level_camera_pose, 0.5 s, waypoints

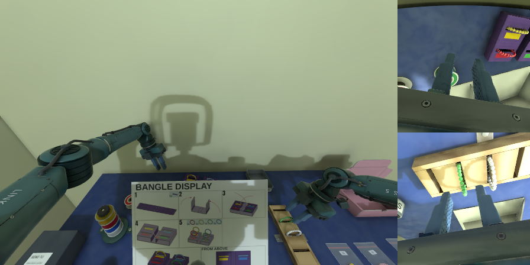R 356 523 273, -37 93 -2, 4 -1 -100, 34. L -188 489 482, 33 93 -16, 91 -36 -20, 26. Base. Camera 602, 0 51 86, 100 0 0
R589631318463593498504499400034 L453622371533593484591464480026 B500500500

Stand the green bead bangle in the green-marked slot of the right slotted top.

R589637318463593499503500400034
